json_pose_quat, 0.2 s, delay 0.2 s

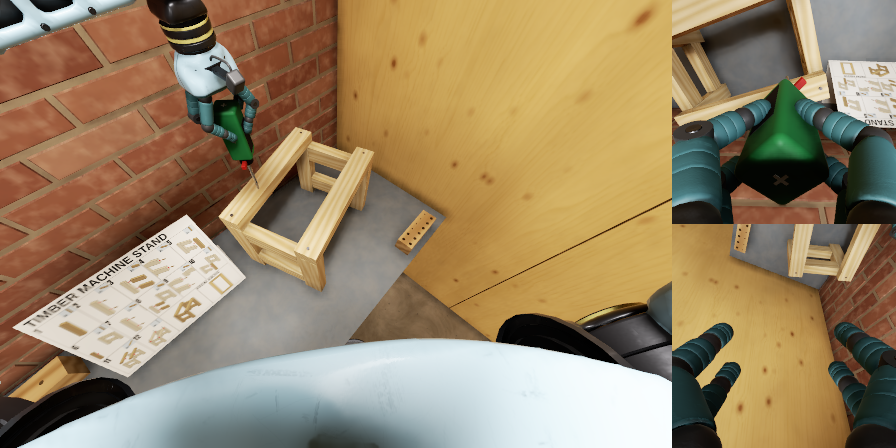R 416 -105 1628, 42 -20 -89, 44 90 1, 78, tips 19 -47 131, 19 47 131, -19 47 131, -19 -47 131. L 518 135 1314, 2 -1 -100, -64 77 -2, 16, tips 20 15 128, 19 -17 129, -19 -17 129, -19 17 129. Base. Camera 118 -5 1596, 51 -7 -86, -13 -99 0
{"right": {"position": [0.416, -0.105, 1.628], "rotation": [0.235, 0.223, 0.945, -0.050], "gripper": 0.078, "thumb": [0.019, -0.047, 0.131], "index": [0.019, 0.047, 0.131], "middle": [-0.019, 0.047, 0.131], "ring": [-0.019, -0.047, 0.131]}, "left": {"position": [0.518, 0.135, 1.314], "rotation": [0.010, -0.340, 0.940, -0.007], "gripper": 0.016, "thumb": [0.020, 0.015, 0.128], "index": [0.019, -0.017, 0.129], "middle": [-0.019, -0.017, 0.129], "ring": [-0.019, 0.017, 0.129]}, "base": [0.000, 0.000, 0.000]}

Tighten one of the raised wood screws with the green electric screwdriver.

{"right": {"position": [0.418, -0.107, 1.627], "rotation": [0.234, 0.223, 0.945, -0.049], "gripper": 0.077}, "left": {"position": [0.520, 0.133, 1.314], "rotation": [0.010, -0.340, 0.940, -0.006], "gripper": 0.001, "thumb": [0.018, -0.019, 0.104], "index": [0.019, 0.032, 0.081], "middle": [-0.019, 0.032, 0.082], "ring": [-0.019, -0.032, 0.082]}, "base": [-0.050, 0.058, -0.001]}
